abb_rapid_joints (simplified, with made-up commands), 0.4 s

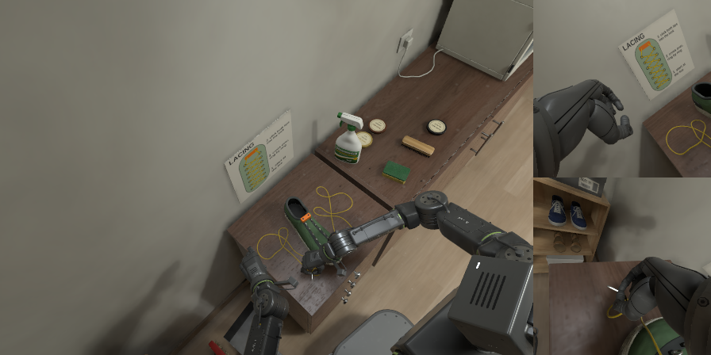R joints 54 18 -87 91 49 -43 30, 439 106 42, -16 15 -98, 62 78 2, 0, tips 15 31 90, 16 43 91, 6 36 57, -8 34 50, -18 34 45. L joints 51 74 -62 127 22 -44 75, 535 243 252, 43 -21 -88, -90 2 -44, 4, tips 15 -27 90, 15 -52 91, 6 -36 62, -8 -34 55, -18 -33 50. Torso joints 778. Base. Camera 193 322 1295, 46 -22 -86, -59 -80 -10
T_ROB_R: MoveAbsJ [54.3,17.6,-87.2,90.9,48.9,-43.2,30.5], v10, fine, tool0;
T_ROB_R: g_MoveTo 0.0;
T_ROB_R: Set_thumb [14.7,31.4,89.9];
T_ROB_R: Set_index [16.0,43.3,91.5];
T_ROB_R: Set_middle [5.6,36.4,56.9];
T_ROB_R: Set_ring [-8.3,34.5,50.4];
T_ROB_R: Set_little [-18.1,34.2,45.4];
T_ROB_L: MoveAbsJ [50.8,74.0,-61.8,126.6,22.3,-44.4,75.3], v10, fine, tool0;
T_ROB_L: g_MoveTo 4.0;
T_ROB_L: Set_thumb [14.6,-27.4,90.5];
T_ROB_L: Set_index [14.9,-51.7,91.3];
T_ROB_L: Set_middle [5.6,-36.3,61.9];
T_ROB_L: Set_ring [-8.4,-33.8,55.4];
T_ROB_L: Set_little [-18.2,-33.3,49.8];
Set_torso [778.4];
Set_base [0.0,0.0,0.0];

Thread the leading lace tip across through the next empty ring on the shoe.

T_ROB_R: MoveAbsJ [54.7,27.0,-76.2,106.6,43.1,-47.8,46.9], v300, fine, tool0;
T_ROB_R: g_MoveTo 0.2;
T_ROB_R: Set_thumb [15.0,33.4,88.7];
T_ROB_R: Set_index [16.2,40.6,90.1];
T_ROB_R: Set_middle [5.5,36.4,56.8];
T_ROB_R: Set_ring [-8.3,34.6,50.3];
T_ROB_R: Set_little [-17.9,34.2,45.2];
T_ROB_L: MoveAbsJ [50.7,74.0,-61.8,126.5,22.1,-44.3,75.4], v10, fine, tool0;
T_ROB_L: g_MoveTo 4.5;
T_ROB_L: Set_thumb [14.5,-27.4,90.5];
T_ROB_L: Set_index [14.8,-51.2,91.3];
T_ROB_L: Set_middle [5.5,-36.3,61.4];
T_ROB_L: Set_ring [-8.7,-34.2,55.4];
T_ROB_L: Set_little [-17.5,-33.4,49.0];
Set_base [0.0,0.1,0.0];
